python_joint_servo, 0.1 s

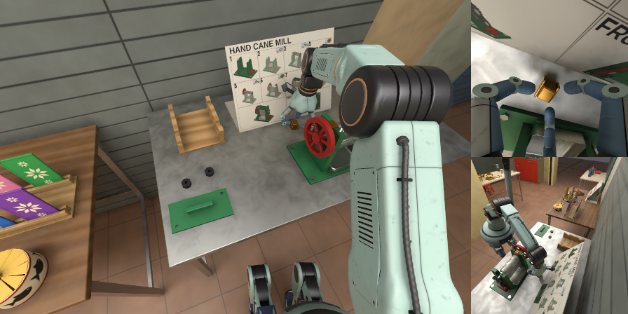R joints 5 40 64 1 63 77, 611 -57 26, 1 0 -100, 13 -99 0, 48, tips 0 -32 132, 28 16 133, -27 16 133. Torso joints 115. Base. Camera 64 207 593, 57 -3 -82, -5 -100 0
arm.servo_j([0.092, 0.701, 1.123, 0.020, 1.099, 1.338])
arm.gripper.move(0.048)
arm.move_thumb(0.000, -0.032, 0.132)
arm.move_index(0.028, 0.016, 0.133)
arm.move_middle(-0.027, 0.016, 0.133)
torso.move(0.115)
base.move(0.000, 0.000, 0.000)

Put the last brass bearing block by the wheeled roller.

arm.servo_j([0.092, 0.708, 1.131, 0.020, 1.083, 1.338])
arm.gripper.move(0.049)
arm.move_middle(-0.028, 0.017, 0.132)
